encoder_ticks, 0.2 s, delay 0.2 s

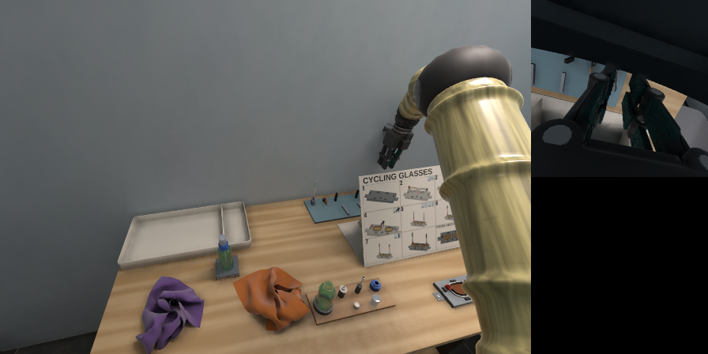R joints 119 3 -23 58 25 -60 -43, 979 -422 174, 10 3 -99, 31 -95 0, 20. Torso joints 613. Base. Camera 139 7 677, 81 7 -59, 9 -100 0
3403,2082,1789,2709,2329,1368,1558,20,613,0,0,2048

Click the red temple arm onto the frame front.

3400,2084,1793,2715,2330,1381,1555,20,613,0,0,2048
